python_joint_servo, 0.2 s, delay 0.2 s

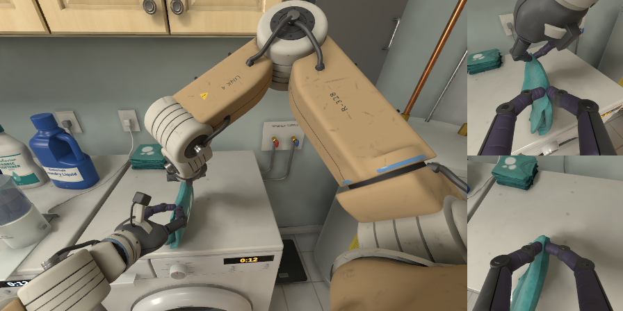R joints 132 18 -126 118 -74 -14 -57, 491 -272 155, 61 -28 -74, -47 -88 -6, 2, tips 0 -11 144, 0 7 144. L joints 41 -11 -45 100 -42 -55 136, 412 -186 154, 47 -79 -39, -87 -48 -7, 0, tips 0 9 144, 0 -7 144. Torso joints 457. Base. Head -45 31. Camera 89 -65 499, 60 -60 -52, -70 -71 0
right.servo_j([2.296, 0.310, -2.207, 2.054, -1.287, -0.246, -0.993])
right.gripper.move(0.002)
right.move_thumb(0.000, -0.011, 0.144)
right.move_index(0.000, 0.007, 0.144)
left.servo_j([0.715, -0.185, -0.787, 1.747, -0.738, -0.961, 2.369])
left.gripper.move(0.000)
left.move_thumb(0.000, 0.009, 0.144)
left.move_index(0.000, -0.007, 0.144)
torso.move(0.457)
base.move(0.000, 0.000, 0.000)
head.move(-0.780, 0.549)

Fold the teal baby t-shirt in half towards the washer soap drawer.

right.servo_j([2.350, 0.311, -2.184, 2.034, -1.311, -0.164, -1.040])
right.gripper.move(0.000)
right.move_thumb(0.000, 0.005, 0.136)
right.move_index(0.000, -0.013, 0.132)
left.servo_j([0.791, -0.200, -0.749, 1.747, -0.871, -0.948, 2.540])
left.move_thumb(0.000, -0.005, 0.137)
left.move_index(0.000, 0.014, 0.132)
